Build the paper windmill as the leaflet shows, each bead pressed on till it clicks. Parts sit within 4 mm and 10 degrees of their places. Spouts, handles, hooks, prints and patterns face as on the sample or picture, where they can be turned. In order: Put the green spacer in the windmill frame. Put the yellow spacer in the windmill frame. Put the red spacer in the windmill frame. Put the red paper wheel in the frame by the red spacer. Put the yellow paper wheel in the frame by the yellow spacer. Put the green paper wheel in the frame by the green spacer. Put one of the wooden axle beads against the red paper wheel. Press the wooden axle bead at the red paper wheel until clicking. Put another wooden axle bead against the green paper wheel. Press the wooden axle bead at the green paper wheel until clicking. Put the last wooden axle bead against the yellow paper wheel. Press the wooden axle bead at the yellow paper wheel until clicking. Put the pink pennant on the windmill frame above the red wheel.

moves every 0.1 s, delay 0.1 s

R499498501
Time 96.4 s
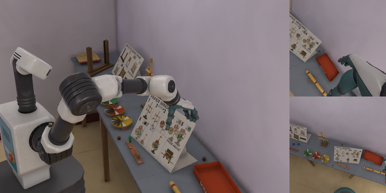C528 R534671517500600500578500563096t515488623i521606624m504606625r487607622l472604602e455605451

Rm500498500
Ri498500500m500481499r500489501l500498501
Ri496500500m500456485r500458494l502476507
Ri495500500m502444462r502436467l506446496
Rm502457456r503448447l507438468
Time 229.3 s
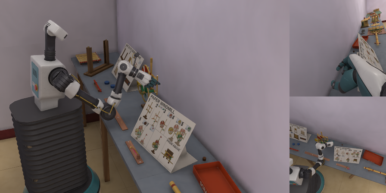C528 R521714698568560542553499415020t515522625i515571626m507544574r490540566l479539559e442758685

R553534490485491514500
R550539485485491515500
R545543481485491516500
R539547477485491516500
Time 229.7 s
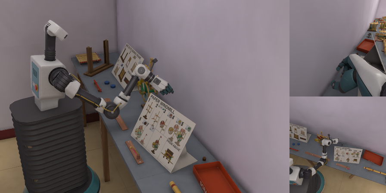C528 R541728694550578536563496423020t515522625i515571626m507544574r490540566l479539559e449751679

R533550476486490516500
R526554475486490515500
R520556474487491515500
R512555478490494511500
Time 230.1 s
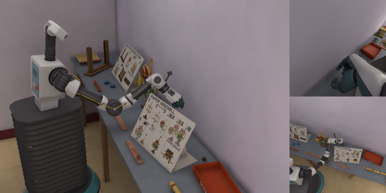C528 R555750683526593525574497433020t515522625i515571626m507544574r490540566l479539559e453744676

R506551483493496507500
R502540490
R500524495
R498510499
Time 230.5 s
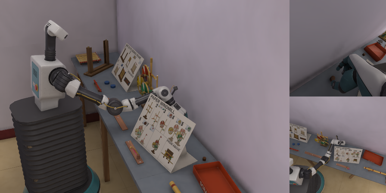C528 R558771676513598517578500438020t515522625i515571626m507544574r490540566l479539559e454743676

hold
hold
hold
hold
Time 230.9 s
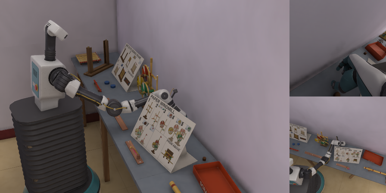C528 R558774675513598516578500438020t515522625i515571626m507544574r490540566l479539559e453745675

R499496500
R499492501
R499484503
R499475507
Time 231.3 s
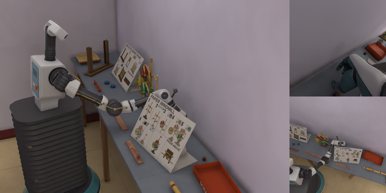C528 R559773675513598516578500438020t515522625i515571626m507544574r490540566l479539559e453744675

R497464511
R495456513
R488450503
R482450490
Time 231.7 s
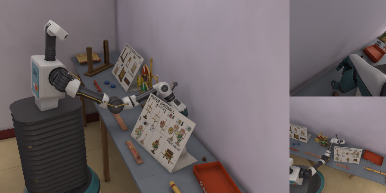C528 R558761679513598516578500438020t515522625i515571626m507544574r490540566l479539559e456740678

R479452480
R480457480
R485466486
R491476493
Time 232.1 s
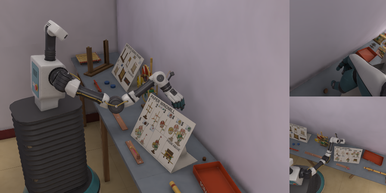C528 R551742674514598516578499438020t515522625i515571626m507544574r490540566l479539559e457738673

R496487498
hold
R498498500
hold
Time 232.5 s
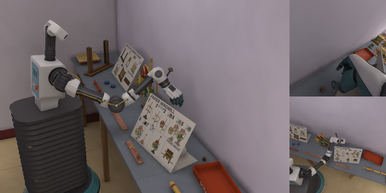C528 R549736672513598516578500438020t515522625i515571626m507544574r490540566l479539559e458736672

hold
hold
hold
R499498499
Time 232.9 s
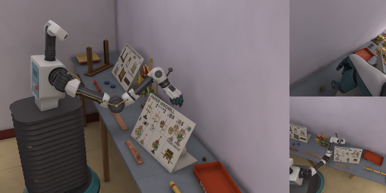C528 R549736672513598516578500438020t515522625i515571626m507544574r490540566l479539559e458736671

R498498497 B499499502
R498498495500501500500 B499499505
R497498492500502500500 B498498508
R497498490500502500500 B498497510
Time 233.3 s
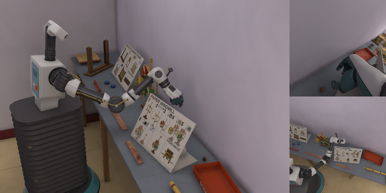C528 R549737671513598516578500438020t515522625i515571626m507544574r490540566l479539559e458736671

R496498488500502500500 B497496512
R496498484500503500500 B496496514
R495498483500504500500 B496496516
R494498481500504500500 B496496517
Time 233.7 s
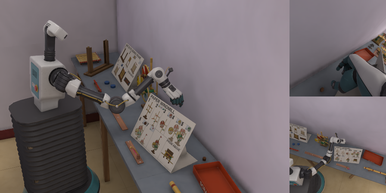C528 R549737672513598516578500438020t515522625i515571626m507544574r490540566l479539559e458737669

R495497480500504500500 B495495519
R495498478500504500500 B494494521
R494498476500505500500 B494494522
R494498475500505500500 B495493522
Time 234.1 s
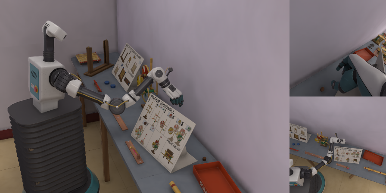C528 R549736672513598517578500438020t515522625i515571626m507544574r490540566l479539559e459737666

R494498475500505500500 B495493523
R495498475500505500500 B494493524
R494498474500505500500 B494494524
R493497474500505500500 B494493524
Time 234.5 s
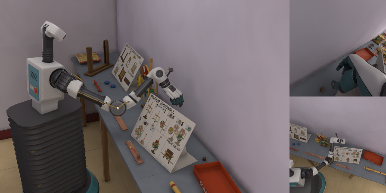C528 R549737672513598517578500438020t515522625i515571626m507544574r490540566l479539559e460737660

R493497474500505500500 B494493524
R494498475500505500500 B494494523
R494498475500505500500 B494494522
R494498478500504500500 B494494522
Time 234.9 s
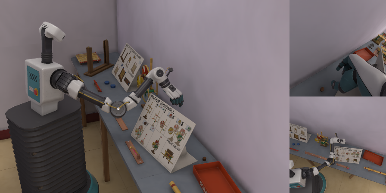C528 R549737672513598517578500438020t515522625i515571626m507544574r490540566l479539559e462736653

R495498478500504500500 B495494520
R495498480500504500500 B496495518
R496498482500503500500 B496495517
R496498485500503500500 B496496515
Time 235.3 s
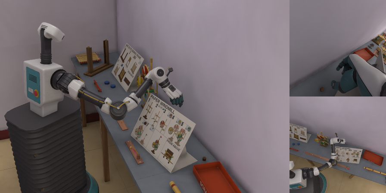C528 R549737672513598516578500438020t515522625i515571626m507544574r490540566l479539559e463732644

R496497486500503500500 B497497513
R496497488 B497497511
R496497491500501500500 B498497508
R497498492500501500500 B498498506
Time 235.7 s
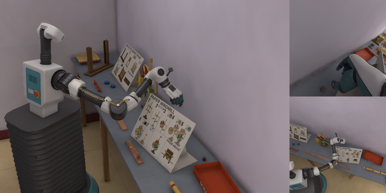C528 R549736672513598516578500438020t515522625i515571626m507544574r490540566l479539559e463725637

R498498495 B499499504
hold
hold
hold
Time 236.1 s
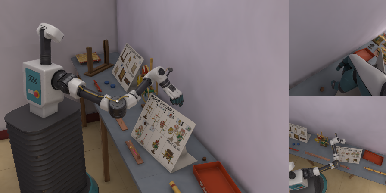C528 R549736672513598516579500438020t515522625i515571626m507544574r490540566l479539559e463719632

hold
hold
hold
hold
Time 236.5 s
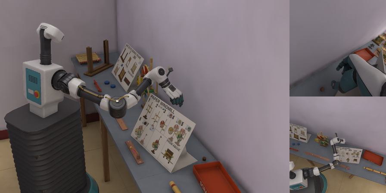C528 R549737672513598516579500438020t515522625i515571626m507544574r490540566l479539559e463719632

R495496502498498500500
R492495504496495500500
R491495506492491500500
R491494507488487499500
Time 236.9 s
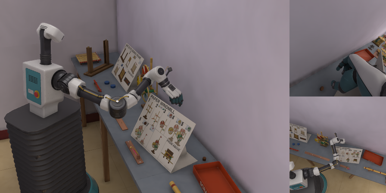C528 R548736673512598514580499441020t515522625i515571626m507544574r490540566l479539559e463719631

R490495509486484499500
R489494509484482499500
R489495508483482500500
R489495508483482500500
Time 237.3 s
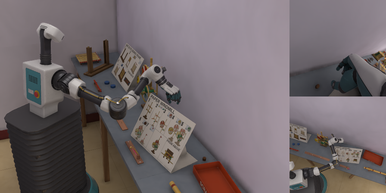C528 R545735675511599498591489460020t515522625i515571626m507544574r490540566l479539559e463723634

R489496509482482500500
R489496509482481499500
R489498509482481500500
R488498508482482500500
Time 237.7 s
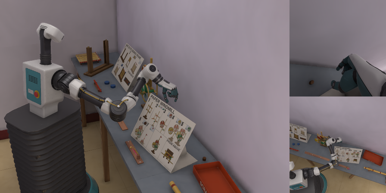C528 R541733678515596477598482488020t515522625i515571626m507544574r490540566l479539559e463729638

R488499509483483500500
R488499509483483499500
R489501508482482499500
R489503508482482500500
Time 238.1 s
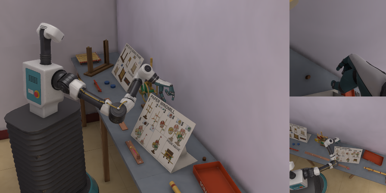C528 R537733681523588459597483517020t515522625i515571626m507544574r490540566l479539559e462733639

R490504508482483500500
R490506507482483500500
R492509506481483499500
R494513504483484499500
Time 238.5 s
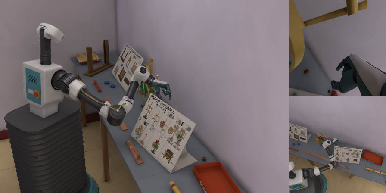C528 R534735684535575444590491544020t515522625i515571626m507544574r490540566l479539559e460736638

R500527501488488500500
R507540496493494500500
R515552491
R520556488500499500500
